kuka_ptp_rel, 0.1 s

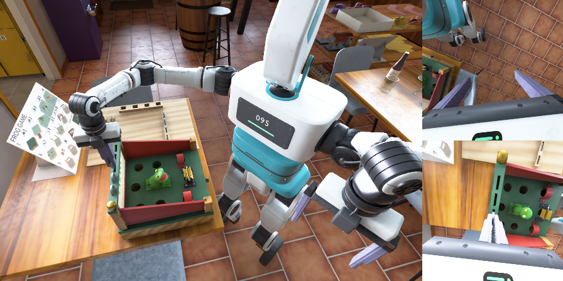R joints 92 53 -80 82 -90 102 151, 518 -354 265, 0 0 -100, -84 54 0, 6. L joints -6 125 36 116 -47 96 -139, 319 304 419, 0 0 -100, 0 100 0, 128. Torso joints 386. Base. Camera 647 256 939, -50 -47 -73, -70 71 2

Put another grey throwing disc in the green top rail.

R: PTP_REL {A1 -0.26, A2 0.06, A3 -0.03, A4 0.38, A5 -0.05, A6 -0.26, A7 0.30}
R: GRIP(7.4)
